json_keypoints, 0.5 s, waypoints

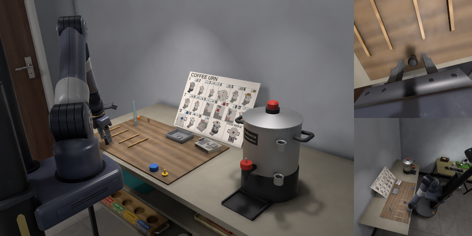R 361 340 823, 17 -1 -98, 0 -100 1, 49. Base. Camera -332 -892 1460, 64 67 -38, 71 -70 -6
{"arm": {"points": [339.8, 340.9, 941.0, 360.8, 374.8, 822.6, 360.8, 305.8, 823.0]}, "base": [0.0, 0.0, 0.000]}

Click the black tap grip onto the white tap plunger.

{"arm": {"points": [339.7, 340.2, 941.2, 360.7, 351.9, 823.1, 360.3, 328.0, 823.0]}, "base": [0.0, -0.8, 0.000]}
